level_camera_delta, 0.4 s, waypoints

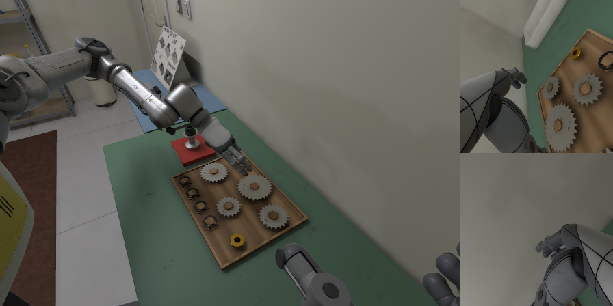R 93 146 69, -11 3 99, 95 31 10, 104, tips 9 -10 133, 25 112 135, 7 113 135, -11 113 131. L -13 517 582, 39 90 18, -59 9 80, 104, tips 11 -5 134, 25 -143 112, 7 -143 112, -11 -33 85. Base. Camera 654, -2 64 77, 100 3 0

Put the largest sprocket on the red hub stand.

R501500500500500500500 L555557514495497555500t500499500i500501501m500500500r500500500 B500500500
